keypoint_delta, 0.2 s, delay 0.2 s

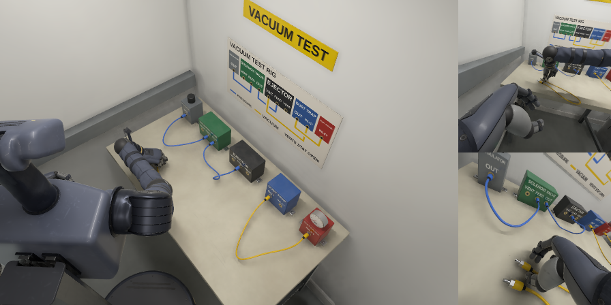R -332 1217 872, 0 100 8, 97 -2 24, 26, tips 15 26 124, 24 68 125, 6 67 125, -10 40 66, -22 39 60. L -640 1114 662, 71 67 -20, -38 13 -92, 26, tips 15 -26 124, 24 -67 125, 6 -67 125, -10 -40 66, -22 -39 60. Base. Camera 1246, 1 79 61, 100 -1 0

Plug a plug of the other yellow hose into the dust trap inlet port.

R502514504492500492501502495t500500500i500500500m500500500r500500500l500500500 L500500500t500500500i500500500m500500500r500500500l500500500 B500500500
